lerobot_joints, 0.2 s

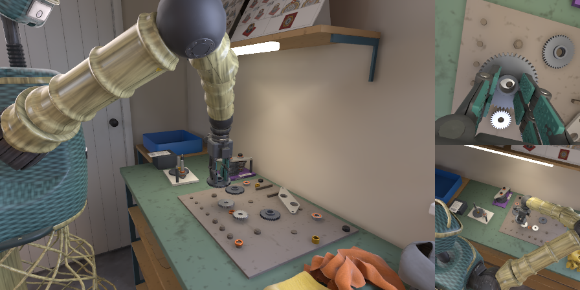R joints 129 42 42 120 -70 -53 -29, 642 -159 133, 3 14 -99, 100 -2 3, 32. Torso joints 644. Base. Camera 236 -998 499, 42 87 -26, 90 -43 0
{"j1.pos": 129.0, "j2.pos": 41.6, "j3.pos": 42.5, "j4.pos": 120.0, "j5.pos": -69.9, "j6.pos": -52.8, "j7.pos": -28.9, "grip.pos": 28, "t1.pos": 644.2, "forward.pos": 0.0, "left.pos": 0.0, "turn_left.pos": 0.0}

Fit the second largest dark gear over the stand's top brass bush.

{"j1.pos": 128.6, "j2.pos": 36.0, "j3.pos": 45.2, "j4.pos": 119.7, "j5.pos": -68.4, "j6.pos": -52.3, "j7.pos": -24.3, "grip.pos": 1, "t1.pos": 644.3, "forward.pos": 0.0, "left.pos": 0.0, "turn_left.pos": 0.0}
